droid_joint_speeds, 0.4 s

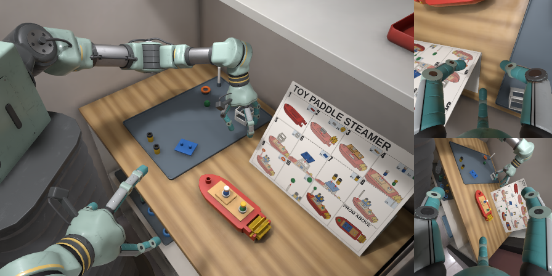R joints 50 43 -38 136 -112 79 -137, 368 -36 327, 7 84 -53, 96 8 26, 142, tips 0 -82 147, 71 41 147, -71 41 147. L joints 35 51 -19 85 104 -112 46, 527 425 123, 22 -24 -95, -97 -1 -23, 71, tips 0 44 147, 38 -22 147, -38 -22 146. Torso joints 485. Base. Camera 597 -318 881, -17 65 -74, 97 24 -1

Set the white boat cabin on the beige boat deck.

[-0.01, 0.00, 0.00, 0.00, 0.00, 0.00, -0.01, 0.00, 0.000, 0.000, 0.000, 0.000, 0.000, 0.000, 0.000, 0.000, 0.000, -0.30, 0.20, 0.42, -0.32, 0.03, 0.36, -0.11, 0.50, 0.000, 0.000, 0.000, 0.000, 0.000, 0.000, 0.000, 0.000, 0.000, 0.002, 0.000, 0.000, 0.000]
